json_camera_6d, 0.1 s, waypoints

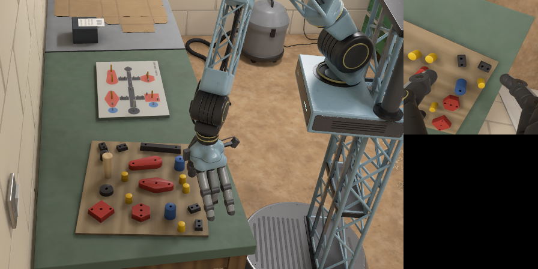R 1 150 1523, -8 79 61, 40 59 -70, 111, tips 0 -72 176, 30 124 157, 0 63 178, -30 124 157. Base. Camera 2031, 9 -79 -61
{"arm": {"position": [0.001, 0.150, 1.523], "rotation": [0.913, -0.191, 0.362, 0.402, 0.585, -0.704], "gripper": 0.111, "thumb": [0.000, -0.072, 0.176], "index": [0.030, 0.124, 0.157], "middle": [0.000, 0.063, 0.178], "ring": [-0.030, 0.124, 0.157]}, "base": [0.000, 0.000, 0.000]}

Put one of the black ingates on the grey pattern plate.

{"arm": {"position": [-0.016, 0.163, 1.555], "rotation": [0.878, -0.230, 0.420, 0.471, 0.572, -0.671], "gripper": 0.094, "thumb": [0.000, -0.064, 0.175], "index": [0.030, 0.124, 0.157], "middle": [0.000, 0.052, 0.178], "ring": [-0.030, 0.124, 0.157]}, "base": [0.000, 0.000, 0.000]}
